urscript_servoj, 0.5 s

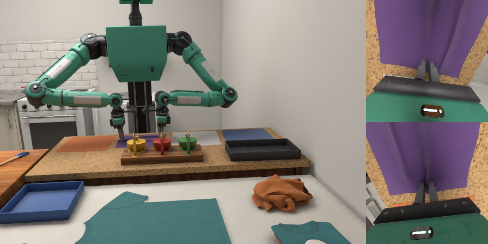R joints 48 41 -100 129 -139 79 10, 296 -112 14, 2 8 -100, 100 -9 1, 11. L joints 28 36 -74 126 38 -92 164, 314 90 14, 0 -9 -100, -100 9 0, 10. Torso joints 788. Base. Camera 1919 -21 503, -96 14 -25, 15 99 -3
servoj([0.8456, 0.7102, -1.7378, 2.2588, -2.4310, 1.3834, 0.1697]) # right
rq_move(229) # right
servoj([0.4884, 0.6276, -1.2979, 2.1963, 0.6560, -1.6001, 2.8638]) # left
rq_move(231) # left
set_torso([0.788])
set_base([0.000, 0.000, 0.0000])

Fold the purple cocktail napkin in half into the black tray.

servoj([0.8424, 0.7113, -1.7397, 2.2558, -2.4361, 1.3787, 0.1687]) # right
rq_move(245) # right
servoj([0.4879, 0.6242, -1.3024, 2.1919, 0.6486, -1.6050, 2.8654]) # left
rq_move(239) # left
set_base([0.000, 0.000, 0.0002])
